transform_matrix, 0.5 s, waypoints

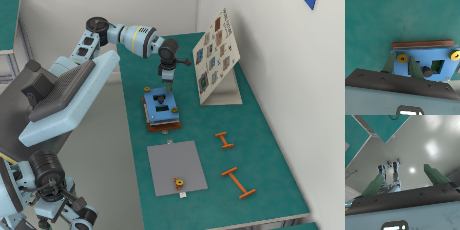R 328 -281 347, 0 0 -100, 0 -100 0, 110. L 347 595 88, 0 0 -100, 20 -98 0, 36. Base. Camera 785 -789 1337, -21 68 -70, 96 29 0
right matrix: 1.000 0.000 0.001 0.328 0.000 -1.000 0.000 -0.281 0.001 0.000 -1.000 0.347; gripper: 0.110
left matrix: 0.980 0.199 0.000 0.347 0.199 -0.980 0.004 0.595 0.001 -0.004 -1.000 0.088; gripper: 0.036
base: 0.000 0.000 0.000

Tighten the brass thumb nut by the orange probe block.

left matrix: 0.269 0.963 0.000 0.347 0.963 -0.269 0.001 0.595 0.001 0.000 -1.000 0.088
